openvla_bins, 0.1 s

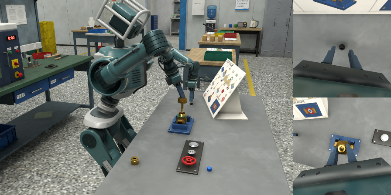R 179 -16 1389, 40 85 34, 12 32 -94, 26. L 287 6 1746, 0 95 33, -28 31 -91, 42. Base. Camera 1434, -1 -95 -32

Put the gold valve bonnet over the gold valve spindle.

128 129 129 128 128 128 46 128 128 128 128 128 128 97 128 128 128
